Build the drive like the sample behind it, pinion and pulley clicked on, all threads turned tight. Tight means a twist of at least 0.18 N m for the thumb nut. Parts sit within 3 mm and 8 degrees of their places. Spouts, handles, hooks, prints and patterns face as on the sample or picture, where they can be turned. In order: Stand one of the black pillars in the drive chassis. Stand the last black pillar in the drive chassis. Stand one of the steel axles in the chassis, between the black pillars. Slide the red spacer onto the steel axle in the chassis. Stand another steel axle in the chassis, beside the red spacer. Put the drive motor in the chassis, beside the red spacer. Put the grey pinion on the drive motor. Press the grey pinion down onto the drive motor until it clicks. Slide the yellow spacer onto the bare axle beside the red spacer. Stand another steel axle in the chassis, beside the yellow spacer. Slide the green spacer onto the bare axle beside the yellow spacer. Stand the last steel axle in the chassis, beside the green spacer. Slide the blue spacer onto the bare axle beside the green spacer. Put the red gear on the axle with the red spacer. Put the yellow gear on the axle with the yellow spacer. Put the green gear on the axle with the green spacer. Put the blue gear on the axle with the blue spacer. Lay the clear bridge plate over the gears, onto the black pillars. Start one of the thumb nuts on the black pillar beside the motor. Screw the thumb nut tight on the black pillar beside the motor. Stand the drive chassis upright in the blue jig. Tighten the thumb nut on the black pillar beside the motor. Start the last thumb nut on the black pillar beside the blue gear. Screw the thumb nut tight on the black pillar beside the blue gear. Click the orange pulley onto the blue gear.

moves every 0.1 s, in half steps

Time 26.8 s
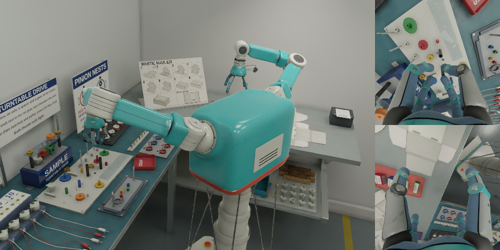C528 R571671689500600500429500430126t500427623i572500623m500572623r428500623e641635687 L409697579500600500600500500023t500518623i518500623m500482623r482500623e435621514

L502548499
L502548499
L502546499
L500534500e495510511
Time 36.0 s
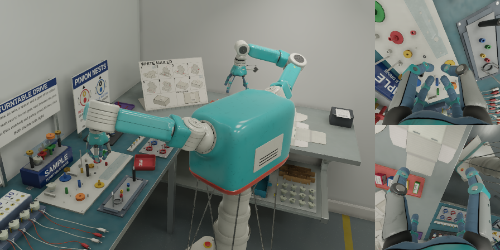C528 R571671689500600500429500430126t500427623i572500623m500572623r428500623e642635687 L413705562500600500600500500023t500518623i518500623m500482623r482500623e437625498

L424506509501498502500
L441506506
L463508503501500502500
L481508501
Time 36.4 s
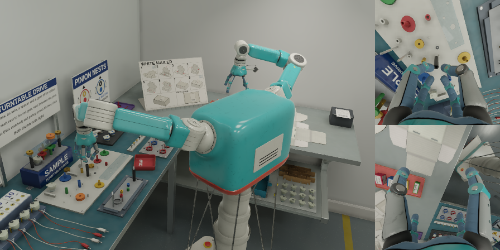C528 R571671689500600500429500430126t500427623i572500623m500572623r428500623e642635687 L402707564500600500600500501023t500518623i518500623m500482623r482500623e434627504

hold
L500500500
hold
hold
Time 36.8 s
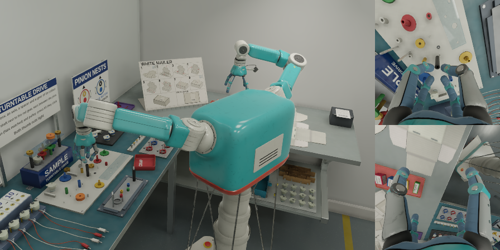C528 R571671689500600500429500430126t500427623i572500623m500572623r428500623e642635687 L401708564500600500600500500023t500518623i518500623m500482623r482500623e434628505

hold
hold
hold
L499508498
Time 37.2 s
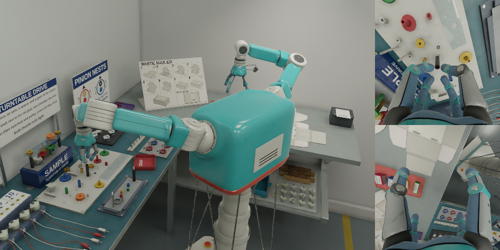C528 R571671689500600500429500430126t500427623i572500623m500572623r428500623e642635687 L401708564500600500600500500023t500518623i518500623m500482623r482500623e434628504

L499520498
L499530498
L502532499t500495500i496500500m500504500r504500500
L502526499i495500500m500505500r505500500
